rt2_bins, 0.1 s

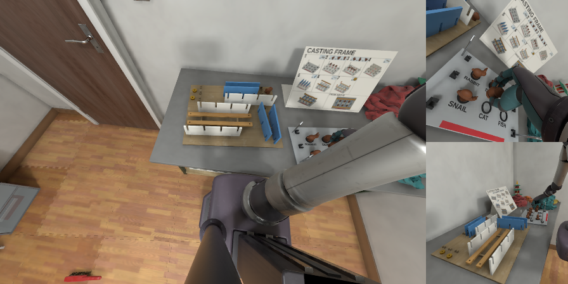R 351 -342 98, 11 -10 -99, 99 7 10, 23, tips 15 27 124, 24 66 125, 6 65 125, -10 43 56, -22 42 51. Base. Camera 3 161 671, 44 6 -90, 14 -99 0

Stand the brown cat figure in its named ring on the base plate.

0 127 124 123 128 128 128 234 128 128 128 128 128 128 128 128 128 128 128 128 128 128 128 128 128 128
